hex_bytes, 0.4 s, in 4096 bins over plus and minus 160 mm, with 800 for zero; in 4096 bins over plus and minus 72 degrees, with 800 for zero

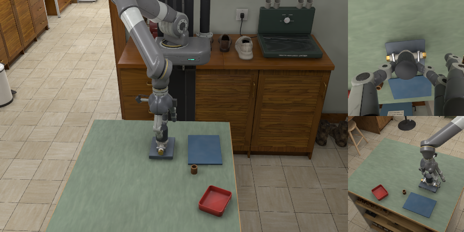R -68 889 1277, 0 100 0, 22 0 97, 44, tips 0 -35 175, 30 99 175, 0 33 178, -30 95 176. Camera 996, -1 54 84, 100 2 0

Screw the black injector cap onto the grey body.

800800838800800800CEC800800800800800800800800800800800800
